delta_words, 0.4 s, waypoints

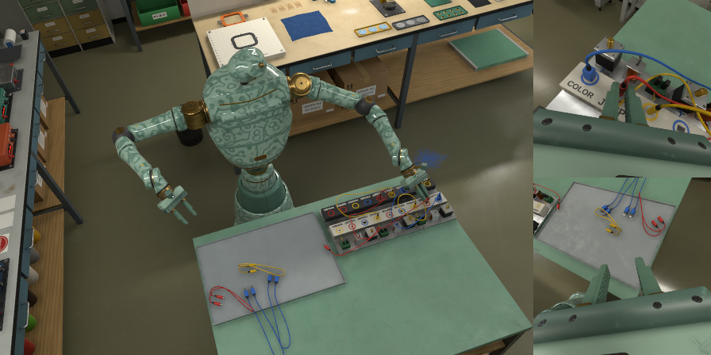R -438 1399 983, 57 71 -42, -60 1 -80, 40. L 547 1570 1139, 48 59 -65, -80 0 -60, 10. Base. Camera 1640, -7 77 64, 100 9 0

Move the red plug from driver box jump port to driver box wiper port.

R near 1 tipleft 1 L left 1 down 15 tipaway 2 tipleft 1 close 10 B500500500
